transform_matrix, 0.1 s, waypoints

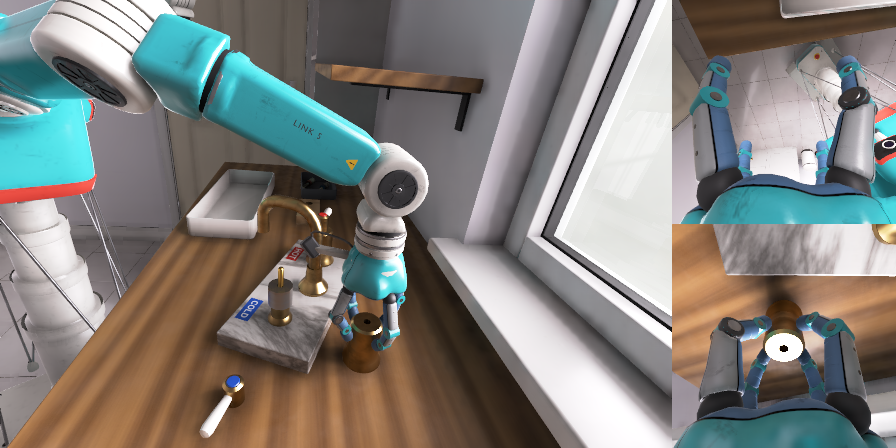R 326 -758 59, 0 0 -100, 97 -24 0, 42, tips 0 -27 124, 27 0 124, 0 29 124, -29 0 124. L 412 74 298, 0 0 -100, 0 -100 0, 126, tips 0 73 123, 73 0 123, 0 -73 123, -73 0 123. Base. Camera 46 -966 379, 63 64 -44, 74 -67 9
right matrix: 0.236 0.972 -0.001 0.326 0.972 -0.236 -0.005 -0.758 -0.005 0.000 -1.000 0.059; gripper: 0.042; thumb: 0.000 -0.027 0.124; index: 0.027 0.000 0.124; middle: 0.000 0.029 0.124; ring: -0.029 0.000 0.124
left matrix: 1.000 -0.001 -0.001 0.412 -0.001 -1.000 0.000 0.074 -0.001 0.000 -1.000 0.298; gripper: 0.126; thumb: 0.000 0.073 0.123; index: 0.073 0.000 0.123; middle: 0.000 -0.073 0.123; ring: -0.073 0.000 0.123
base: 0.000 0.000 0.000

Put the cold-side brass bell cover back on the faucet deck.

right matrix: 0.241 0.971 0.001 0.326 0.970 -0.241 -0.010 -0.759 -0.009 0.004 -1.000 0.060; gripper: 0.026; thumb: 0.000 -0.017 0.120; index: 0.013 0.000 0.118; middle: 0.000 0.015 0.118; ring: -0.016 0.000 0.118
base: -0.001 0.000 -0.001
